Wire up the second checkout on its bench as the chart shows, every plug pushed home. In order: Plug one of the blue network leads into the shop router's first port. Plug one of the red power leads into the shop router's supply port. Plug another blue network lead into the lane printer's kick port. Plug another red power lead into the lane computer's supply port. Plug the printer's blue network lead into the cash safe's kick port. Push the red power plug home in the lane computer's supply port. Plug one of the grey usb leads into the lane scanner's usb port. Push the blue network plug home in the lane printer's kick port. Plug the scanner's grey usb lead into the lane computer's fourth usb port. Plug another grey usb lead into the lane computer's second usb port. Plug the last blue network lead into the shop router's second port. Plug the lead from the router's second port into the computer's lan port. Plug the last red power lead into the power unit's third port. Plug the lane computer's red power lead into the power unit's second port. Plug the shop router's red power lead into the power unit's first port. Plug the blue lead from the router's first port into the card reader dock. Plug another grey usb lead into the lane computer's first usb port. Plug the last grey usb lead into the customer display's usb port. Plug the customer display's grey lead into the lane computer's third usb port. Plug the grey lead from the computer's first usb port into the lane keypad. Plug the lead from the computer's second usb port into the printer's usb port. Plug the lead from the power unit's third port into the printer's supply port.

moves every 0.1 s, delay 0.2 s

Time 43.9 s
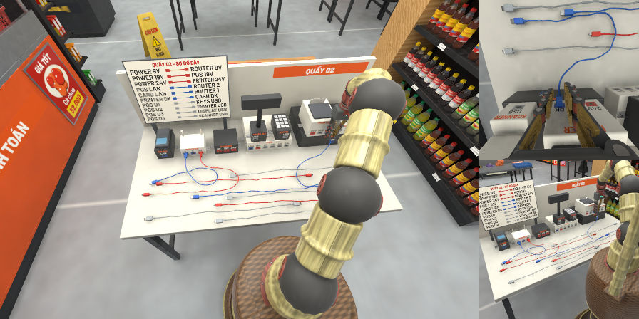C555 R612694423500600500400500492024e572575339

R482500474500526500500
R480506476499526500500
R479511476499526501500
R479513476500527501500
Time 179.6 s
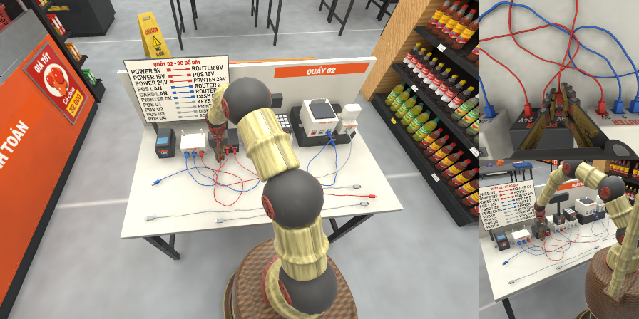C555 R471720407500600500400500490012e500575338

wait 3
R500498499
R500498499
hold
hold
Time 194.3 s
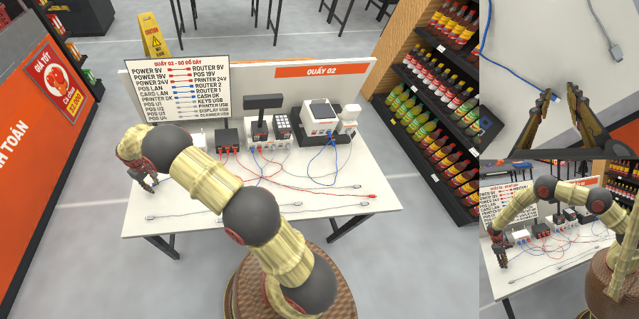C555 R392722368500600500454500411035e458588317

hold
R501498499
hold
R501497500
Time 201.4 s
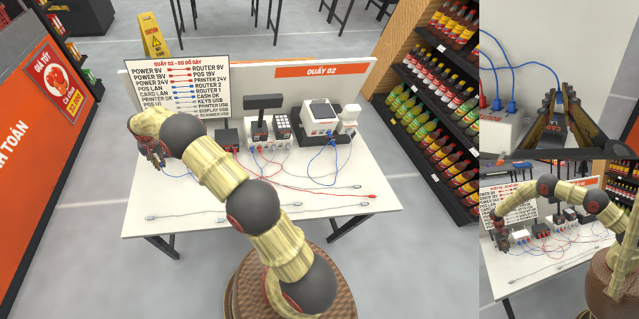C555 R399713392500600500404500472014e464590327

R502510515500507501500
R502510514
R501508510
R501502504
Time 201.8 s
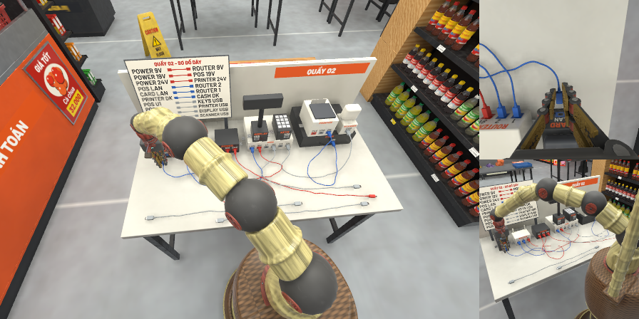C555 R399717398500600500400500490014e464595331

R501499500501500500500
hold
hold
hold
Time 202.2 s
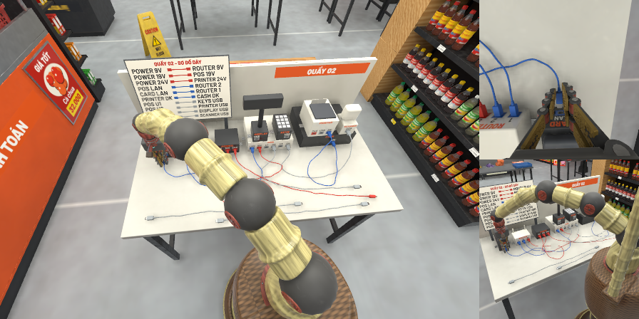C555 R399719400500600500400500490014e463598332

hold
hold
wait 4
R500499504
R499501509
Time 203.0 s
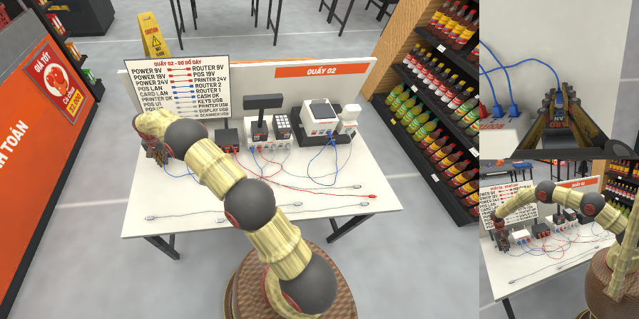C555 R399719400500600500400500490014e463599332

R500501510
R500499508
R500497506
R501496505
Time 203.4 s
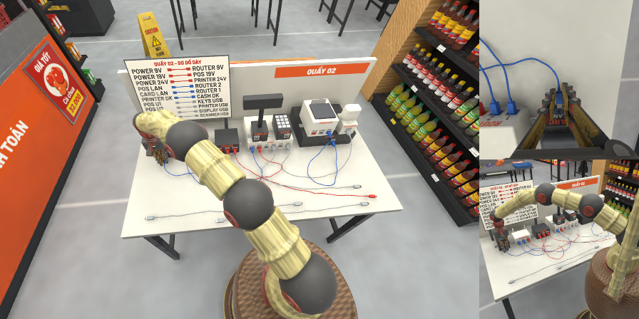C555 R398720403500600500400500490014e463602334

R501497507
R501497511
R500497512
R500497511
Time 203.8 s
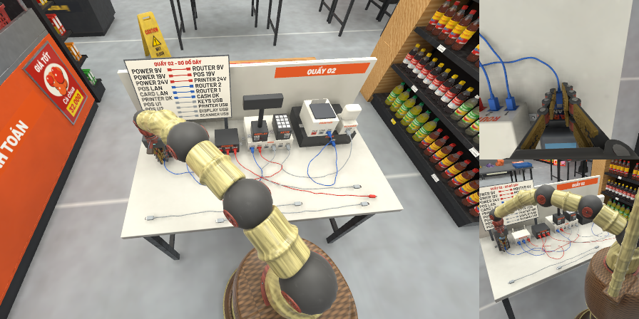C555 R398720406500600500400500490014e463605336

R500497510
hold
R501497503
R501497500
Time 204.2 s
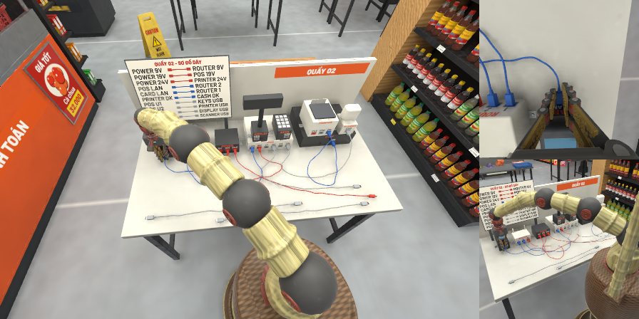C555 R398720409501600499400500490014e463609338

R501497498
R502497497
hold
R502497498
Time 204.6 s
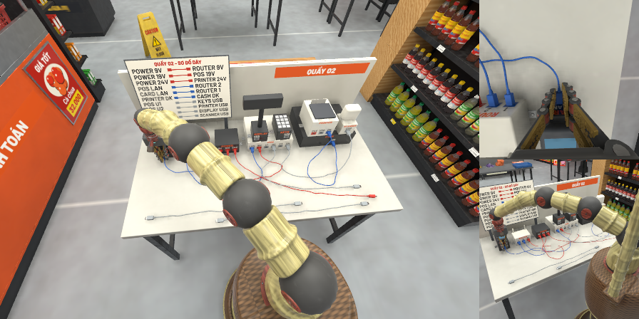C555 R398720408500600500400500490014e463607337

hold
hold
R502497498500500500510
R502497499
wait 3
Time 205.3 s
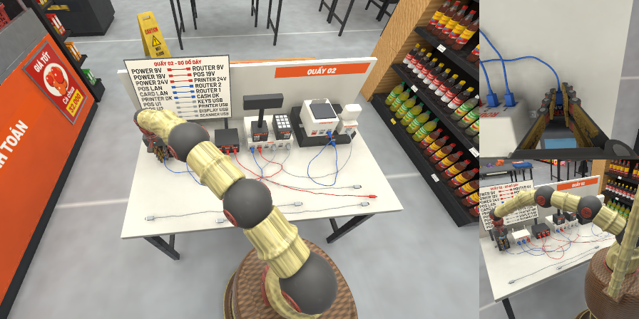C555 R398720407500600500401500490014e463606336

hold
hold
hold
R502493494
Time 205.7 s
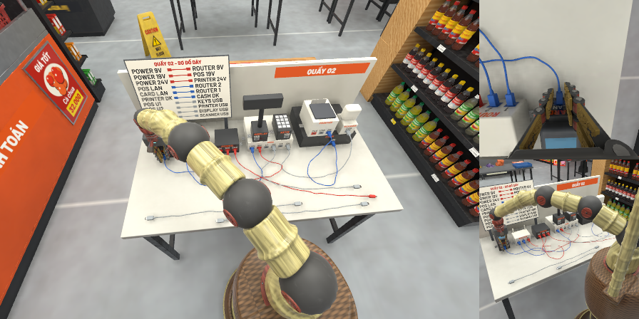C555 R398720408500600500400500490024e463606336

R504486487500501500526
R510478479500502500500
R519475473500505500500
R536480472500510500500
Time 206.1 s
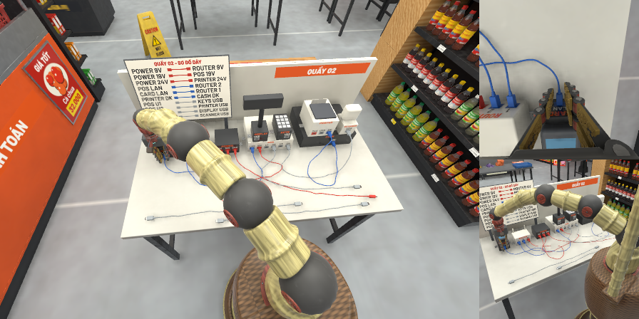C555 R398718405500600500400500491024e464602334

R551488475500514500500
R559495479500516500500
R560498481500517500500
R561500481500517499500
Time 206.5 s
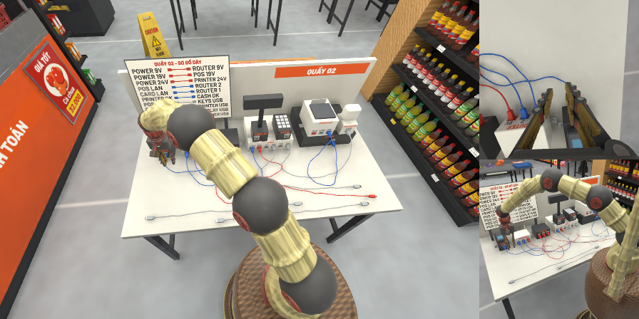C555 R412710394500600501400500504032e472582328

R560499480500517499500
R560499480499517499500
R561499481499517499500
R561499481500517499500
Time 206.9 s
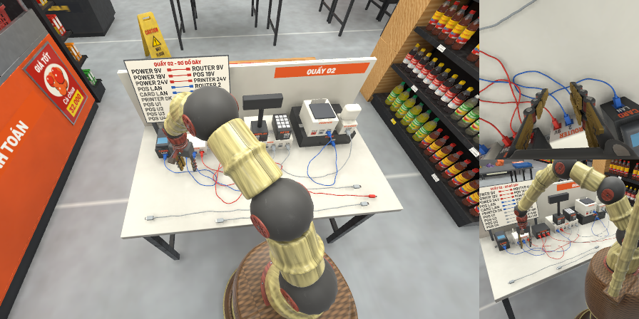C555 R437710386499600502404499529050e484568323

R560499481500516499500
R560499481500516499500
R560499481500517499500
R560500481500517499500
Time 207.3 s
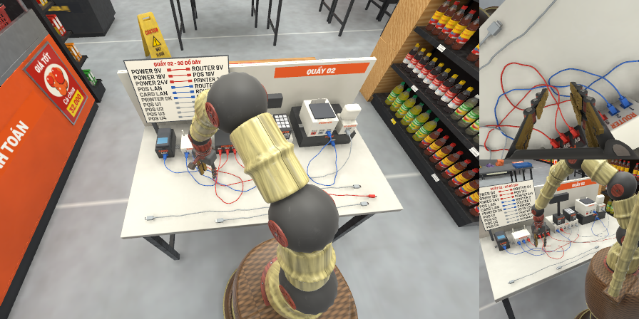C555 R462711378500600502415499552050e497559320

R560500481500517498500
R561499481500517498500
R561499481500517499500
R560499481500517499500
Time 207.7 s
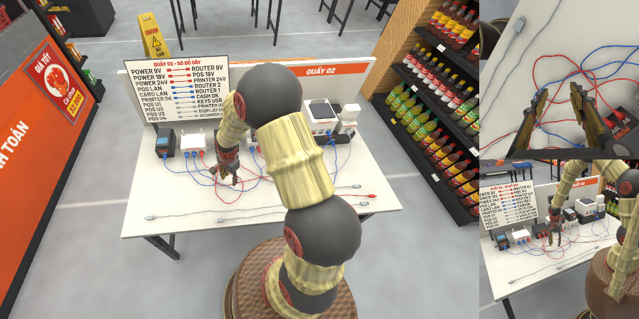C555 R487711370501600503431499572050e509553316

R560500481500516498500
R561500482500516498500
R561500482499517498500
R560500481499517498500
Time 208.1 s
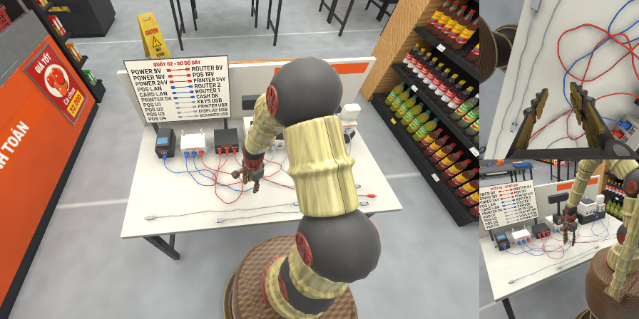C555 R513711361502600503451499587050e522549312

R560499481500517498500
R558499482500516498500
R554500483500515498500
R545503486500513498500
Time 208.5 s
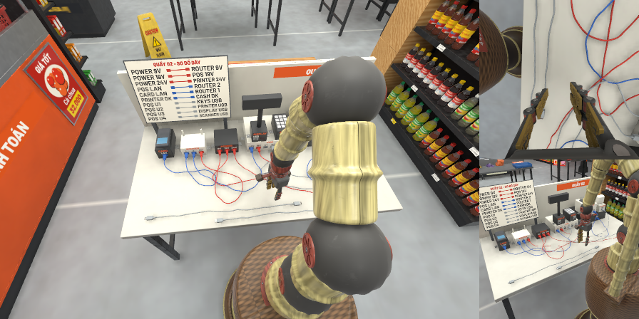C555 R538712353503600502474499597050e535547309

R536506489500510498500
R522509494
R511509497
R504505499499500499500
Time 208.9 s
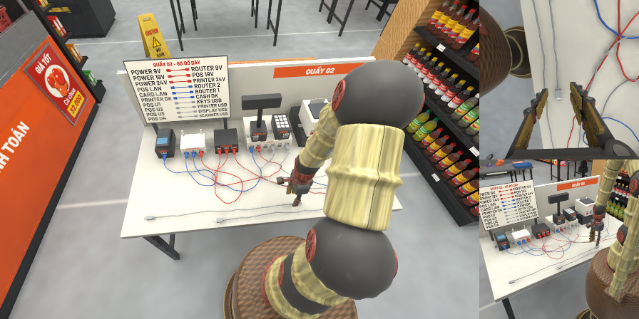C555 R557714347504600501493499600050e545548308

hold
R500498500
hold
hold
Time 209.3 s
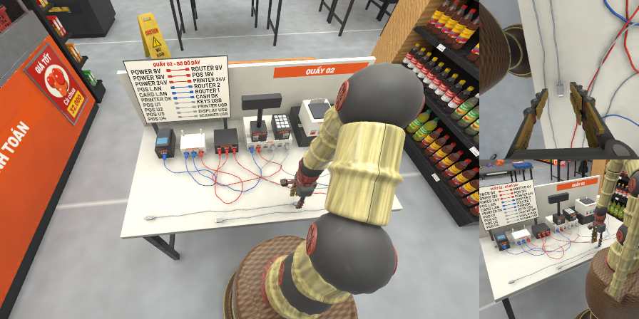C555 R560717346505600500495500600050e547550310

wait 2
R499499499
hold
R499498499
hold
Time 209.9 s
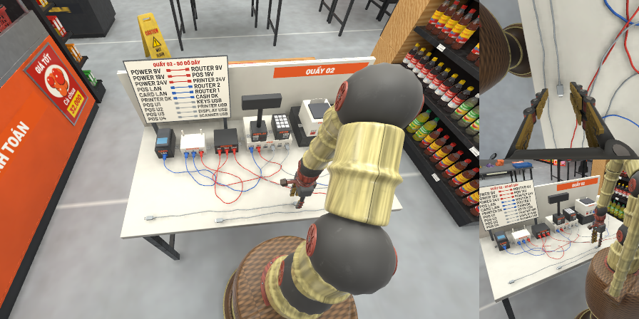C555 R560717346505600500495500600050e547550310

hold
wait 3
R499505499501499500481
R499512500
R500517500500498500500
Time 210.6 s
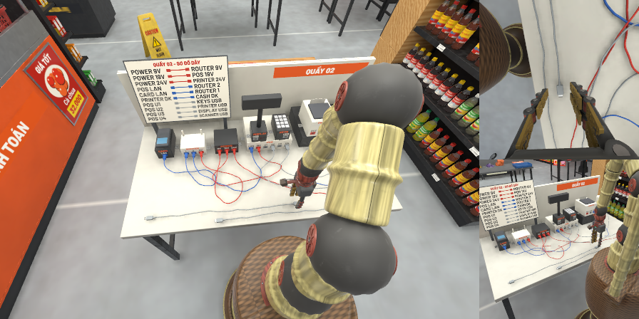C555 R560717347505600500495500600050e547550310

R500518500
R499516499
R499510499
R500504498
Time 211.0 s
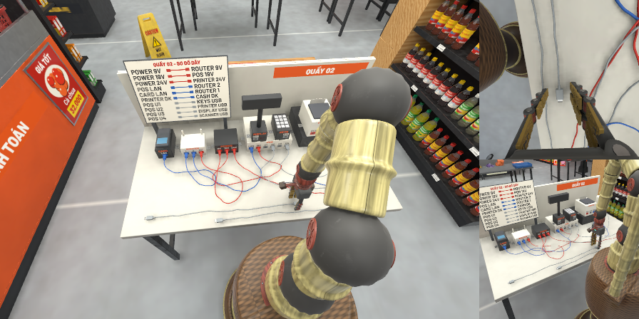C555 R560724347505600500492500600049e548555315

hold
R500502495499500500469
hold
R500502497499499499500
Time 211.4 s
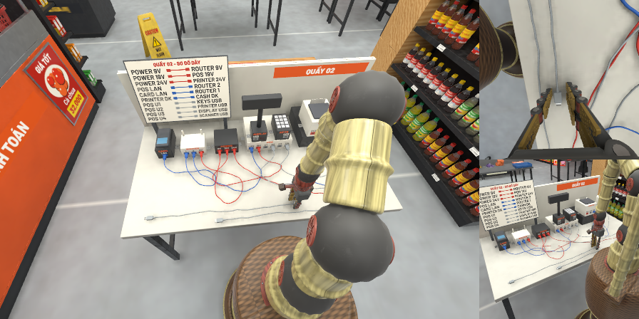C555 R560726348505600502492499600031e549557317

hold
R499501496
hold
hold
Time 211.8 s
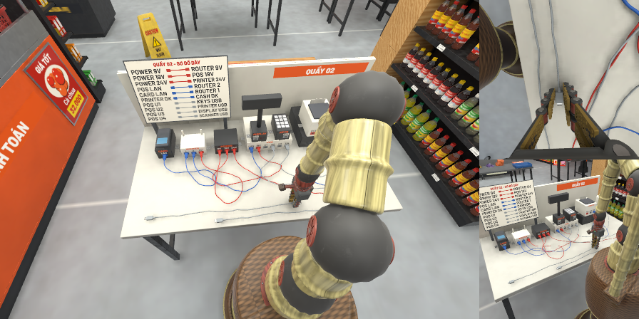C555 R560727348505600502492499600017e549558317

hold
R500493496
R500484498499499500500
R499472503500494500500
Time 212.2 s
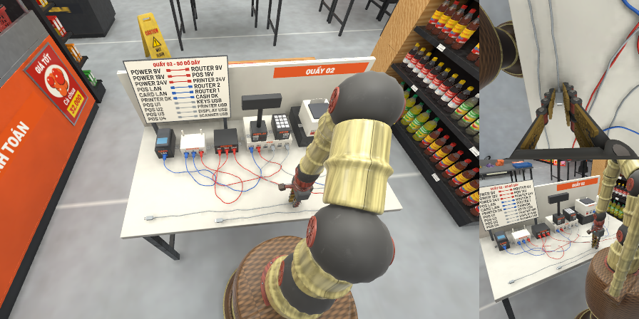C555 R560727348505600502492499600017e549558317

R497467507500487500500
R491473519500480500500
R486484531499475500500
R483492539499472500500
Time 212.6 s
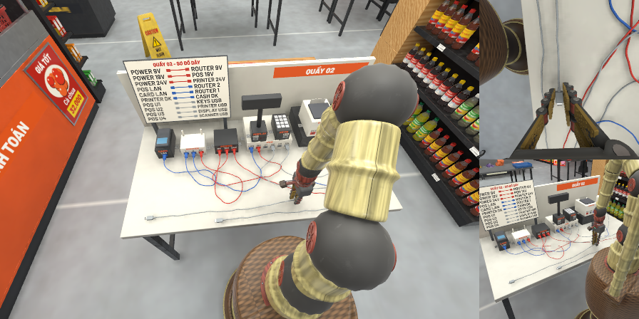C555 R559717349505600502482499598017e546550311

R482496541500472500500
R482498539501472500500
R482497538501472501500
R482497538501472501500
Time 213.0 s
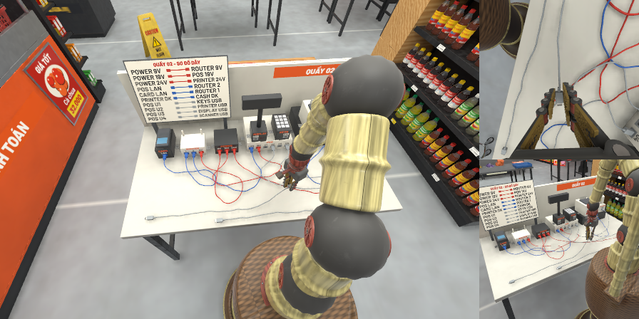C555 R553713364505600502446501584017e542550316

R482497540501472501500
R482498540501472500500
R482497539501472500500
R482498539501471500500
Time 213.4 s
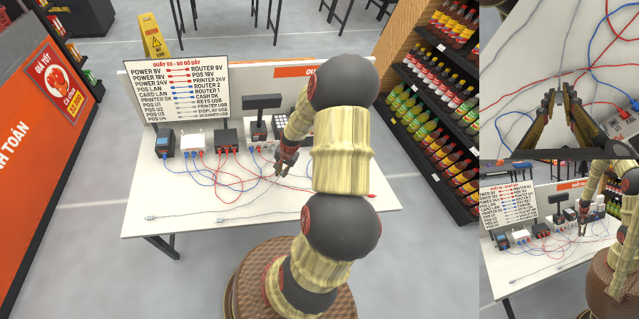C555 R545712381503600504416500554017e539554324

R483498538501472501500
R485502535501474501500
R488506532501477500500
R491510527501485500500
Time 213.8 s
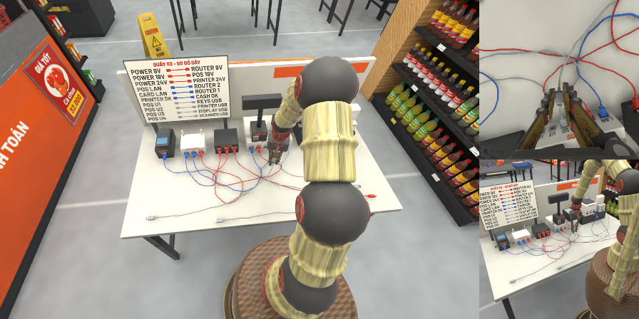C555 R538712398501600504401500514017e535560331

R493512522501493500500
R496510515
R498508509
R499503504
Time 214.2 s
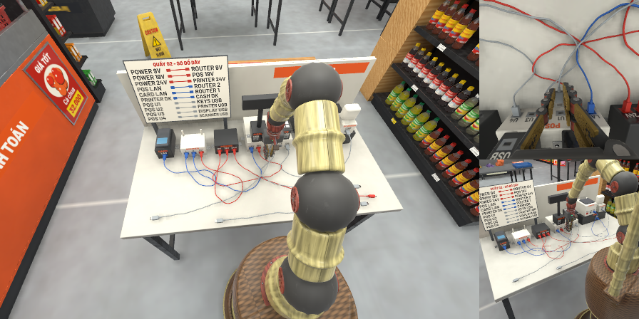C555 R534717411500600505400500491017e534567339

hold
hold
hold
hold
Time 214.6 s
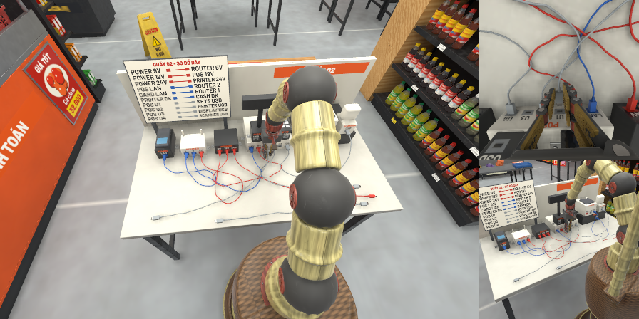C555 R533719414499600505400500491017e533570341

hold
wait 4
R499500505
R499502511
R499501510
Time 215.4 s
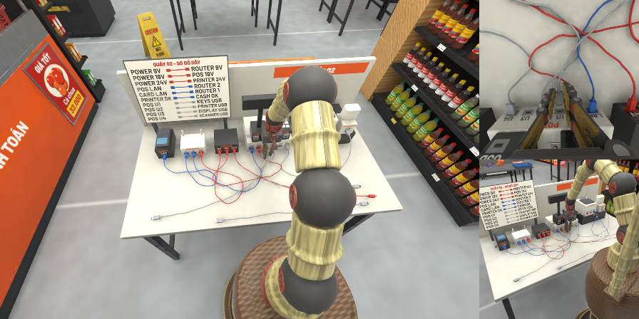C555 R533719414500600505400500491017e533570342

R499499507
R499497505
R499497505
R499497506
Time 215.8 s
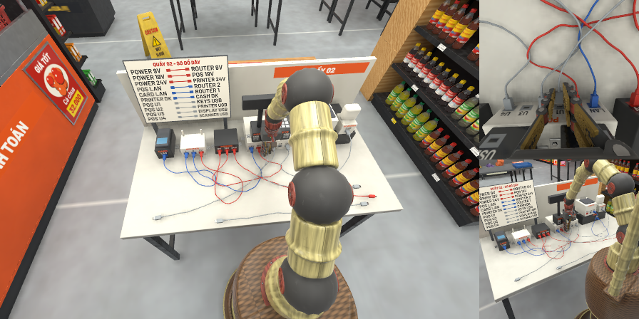C555 R533721418500600505400500491017e533573344

R499497507
R499497509
R498497511
R499497511
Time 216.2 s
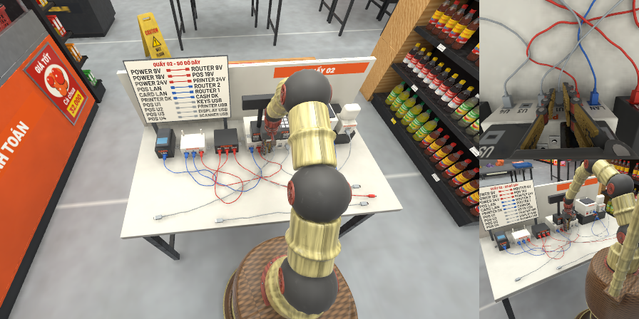C555 R533720420500600504400500491017e533574346

hold
R500497503
R500497499
R500497497
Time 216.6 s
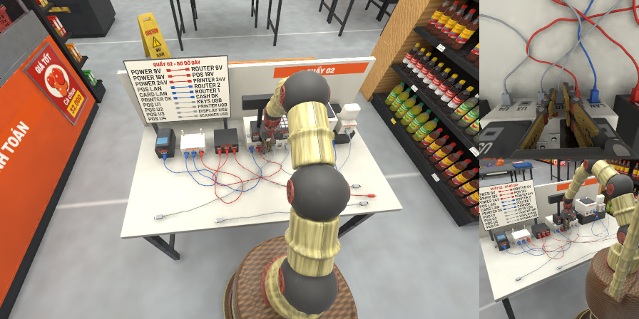C555 R532720422500600504400500490017e533575347

R500497496
hold
hold
R500497497500500500510
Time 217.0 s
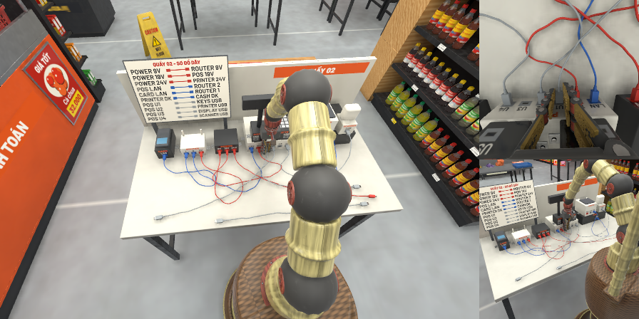C555 R532721421500600505400500490017e533574345

R500497498
hold
hold
hold
hold
